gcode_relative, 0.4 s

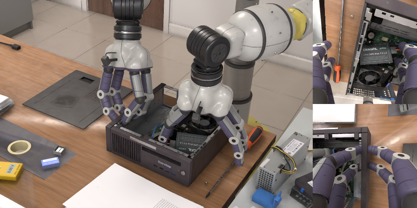R 998 122 81, 30 21 -93, 10 -98 -19, 10, tips 29 -18 233, 29 18 233, -29 20 233, -29 -7 233. L 938 368 52, -7 -1 -100, 31 -95 -2, 202, tips 29 115 235, 29 -115 234, -29 -116 235, -29 115 234. Camera 1924 924 930, -67 -50 -55, -61 79 2

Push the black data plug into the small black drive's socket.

T1 G91 G1 X0.0 Y0.0 Z0.0 A0.0 B0.0 C0.0 S0.0
T2 G91 G1 X0.6 Y0.2 Z-3.2 A0.0 B0.0 C0.0 S201.6
